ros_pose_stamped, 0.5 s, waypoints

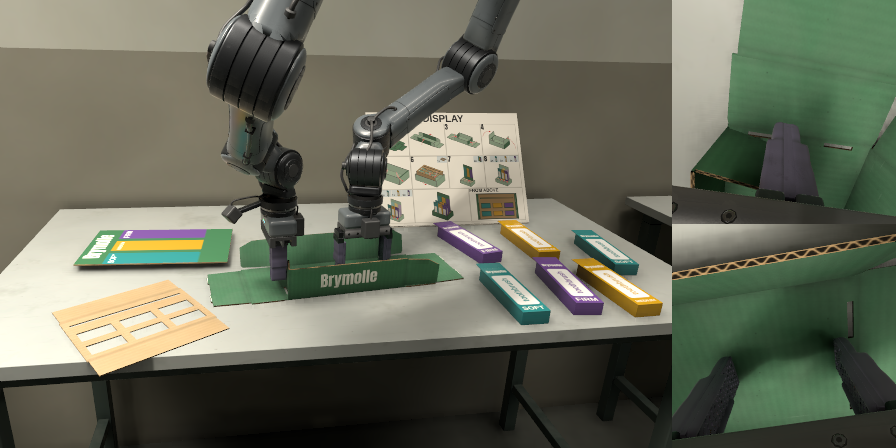R 201 28 15, 0 0 -100, -52 -85 0, 84. L 273 195 33, 2 -1 -100, 84 -54 2, 0. Base. Camera -410 855 481, 60 -72 -34, -76 -65 3
right_pose: {position: {x: 0.2012, y: 0.0282, z: 0.0148}, orientation: {x: -0.963, y: 0.269, z: 0.000, w: 0.000}}
right_gripper: {position: 0.0844}
left_pose: {position: {x: 0.2727, y: 0.1945, z: 0.0328}, orientation: {x: 0.878, y: 0.478, z: 0.005, w: 0.011}}
left_gripper: {position: 0.0000}
base: {forward: 0.0000, left: 0.0000, turn_left: 0.000}

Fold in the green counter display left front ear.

right_pose: {position: {x: 0.1987, y: 0.0264, z: 0.0080}, orientation: {x: -0.963, y: 0.269, z: 0.001, w: 0.000}}
right_gripper: {position: 0.0843}
left_pose: {position: {x: 0.2209, y: 0.1676, z: 0.0223}, orientation: {x: 0.878, y: 0.478, z: -0.001, w: 0.001}}
left_gripper: {position: 0.0002}
base: {forward: 0.0001, left: 0.0000, turn_left: 0.000}
